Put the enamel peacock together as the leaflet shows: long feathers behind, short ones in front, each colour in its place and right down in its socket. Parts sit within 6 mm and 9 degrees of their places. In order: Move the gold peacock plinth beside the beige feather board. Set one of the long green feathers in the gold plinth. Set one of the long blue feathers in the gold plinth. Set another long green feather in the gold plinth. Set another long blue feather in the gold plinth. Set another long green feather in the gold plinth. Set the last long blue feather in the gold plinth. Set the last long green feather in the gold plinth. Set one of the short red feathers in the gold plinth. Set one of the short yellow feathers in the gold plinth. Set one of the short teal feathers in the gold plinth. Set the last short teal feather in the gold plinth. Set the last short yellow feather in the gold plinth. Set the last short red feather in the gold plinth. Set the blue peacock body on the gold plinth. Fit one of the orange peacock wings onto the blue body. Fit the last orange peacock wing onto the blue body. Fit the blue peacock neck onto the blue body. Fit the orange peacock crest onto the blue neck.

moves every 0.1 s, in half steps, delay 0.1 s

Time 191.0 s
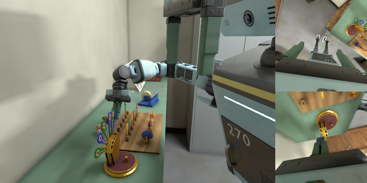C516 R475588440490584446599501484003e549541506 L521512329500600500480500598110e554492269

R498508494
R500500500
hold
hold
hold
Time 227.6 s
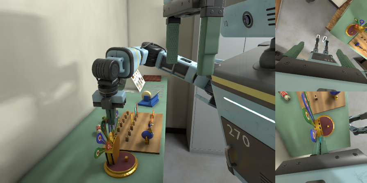C516 R476579413502599517599500485003e515518470 L520512329500600500480500598110e554492269

R500506500
R500508500
R498508500
R500508502
R500510502502500500500
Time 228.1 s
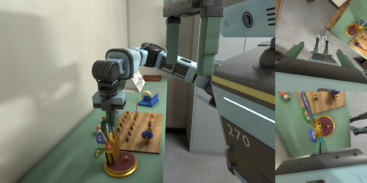C516 R476581413502599517599500485003e514519470 L520512329500600500480500598110e554492269

R500510502
R500510502
R500510502
R500510502
R500510502
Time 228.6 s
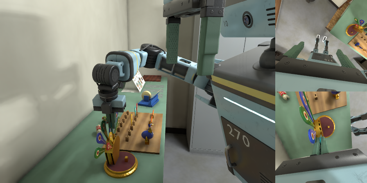C516 R476583413502598517599501485003e514520470 L520512329500600500480500598110e554492269

R500510502
R500510502
R500512502
R500512502
R500510502e502496502
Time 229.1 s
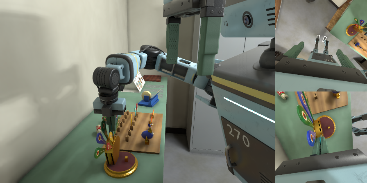C516 R476587414502598517599500485003e514521471 L520512329500600500480500598110e554492269

R500508502
R500500500
hold
hold
hold
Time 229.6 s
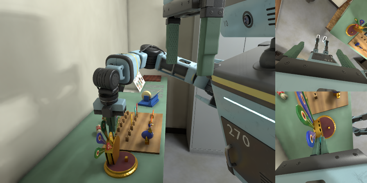C516 R476587414502598517599500485003e514521471 L520512329500600500480500598110e554492269

hold
hold
R500500500500500500510
R500500500500500500507
hold
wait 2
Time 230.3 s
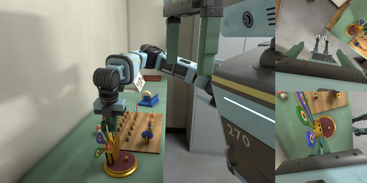C516 R476587414502598517599500485010e514521471 L520512329500600500480500598110e554492269

hold
R500478496
R502452492500500500516
R518432489
R534432499
R535464541496500500500
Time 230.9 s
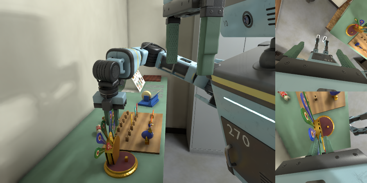C516 R477578413502598517599501485026e515517470 L520512329500600500480500598110e554492269

R527506583
R521528605496500500500
R519530605494500500500
R519528603494500500500e571544578
R519528601496500500500e572544568
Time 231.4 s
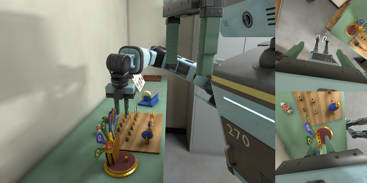C516 R484578434501599513599501485026e529524490 L520512329500600500480500598110e554492269

R519528603496500500500e574550562
R519528605496500500500e576552552
R515526606e575548544
R515530604496500500500
R515528604496500500500
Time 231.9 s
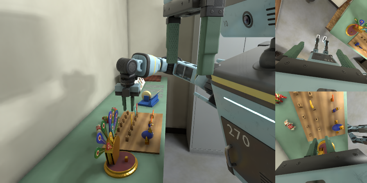C516 R489585462501600509599500485026e549538506 L520512329500600500480500598110e554492269

R515528606496500502500
R513528604496500502500
R511528606496500500500
R509526604498500500500e540530505
R507526604496500502500
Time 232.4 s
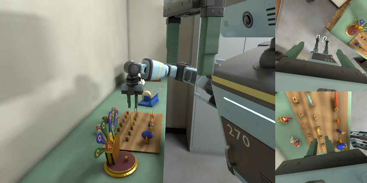C516 R493593491501600504599500485026e566549512 L521512329500600500480500598110e554492269

R505528602
R505526596498500502500
R504518576498500500500
R502512552498500500500
R499506526
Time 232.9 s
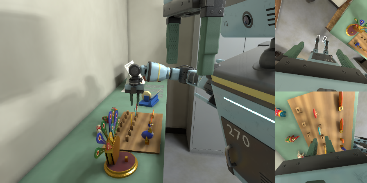C516 R495599518500600500599500485026e572553512 L520512329500600500480500598110e554492269

hold
hold
hold
hold
R500512498
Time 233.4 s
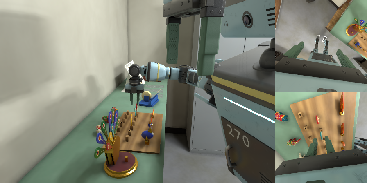C516 R495600521500600500599500485026e572552512 L520512329500600500480500598110e554492269

R502526498e504508500
R502536498e504514498
R500538500e504506500
R500532500e502498500
R504530500
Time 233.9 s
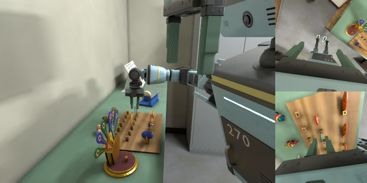C516 R495607521500600500599500485026e572554512 L521512329500600500480500598110e554492269

R498512500
hold
hold
R500500500500500500474
hold
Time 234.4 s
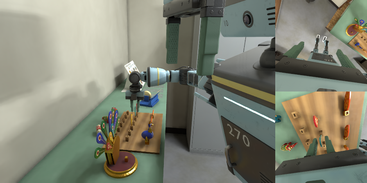C516 R495611521500600500599500485026e573554512 L520512329500600500480500598110e554492269

hold
hold
hold
hold
R500478500
R500454498
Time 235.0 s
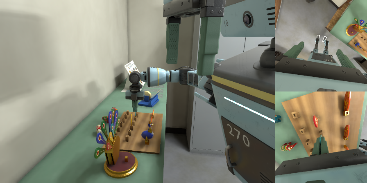C516 R495611521500600500599500485003e573554512 L520512329500600500480500598110e554492269

R498430492
R495416480
R493420454498500500500
R488434428496500500500
R485450412494500500500
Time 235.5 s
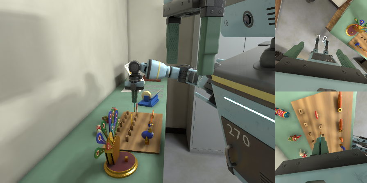C516 R494593515499600499599501485003e571552512 L520512329500600500480500598110e554492269

R485464404494500500500
R485468400494500500500
R483470401494500500500
R483474399492500500500
R483476399492500500500
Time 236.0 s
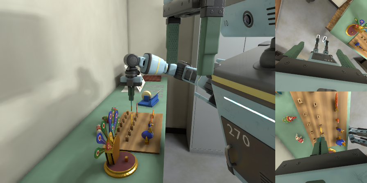C516 R490582489499600495599501485003e564546511 L520512329500600500480500598110e554492269

R483478401494500500500
R483480399494500502500
R483480397494500502500e455464481 Le502500500
R483484399492500500500
R483484399492502500500
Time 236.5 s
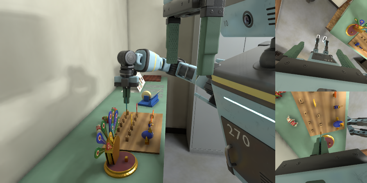C516 R486576461498599490599501485003e552538507 L520512329500600500480500598110e554492269

R485488396494502500500
R483490397494500502500
R483494401494500502500e449462460
R481504417494500500500
R482516439
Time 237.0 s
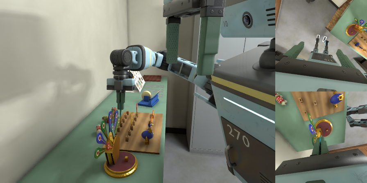C516 R481573433497599484599500484003e537528497 L520512329500600500480500598110e554492269

R483528465496500502500
R486530486498500502500
R492520498
hold
hold
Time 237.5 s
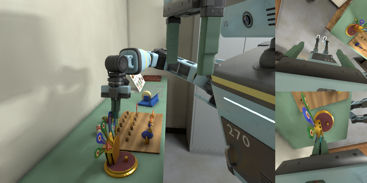C516 R478578424496598482599501484003e531526493 L521512329500600500480500598110e555492269

hold
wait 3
R500512502
R500514502
R500518502
R498500500500500500500
